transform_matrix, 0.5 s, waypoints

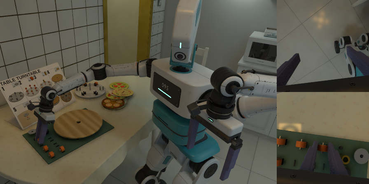R 683 -321 43, 33 10 -94, 29 -96 0, 27. L 270 385 342, 0 0 -100, 0 -100 0, 128. Base. Camera 711 696 820, -46 -76 -47, -87 50 5
right matrix: 0.899 0.291 0.329 0.683 0.271 -0.957 0.104 -0.321 0.345 -0.004 -0.939 0.043; gripper: 0.027
left matrix: 1.000 0.001 0.000 0.270 0.001 -1.000 -0.002 0.385 0.000 0.002 -1.000 0.342; gripper: 0.128
base: 0.000 0.000 0.000

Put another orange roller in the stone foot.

right matrix: 0.919 0.203 0.337 0.613 0.190 -0.979 0.073 -0.384 0.344 -0.003 -0.939 0.103; gripper: 0.018
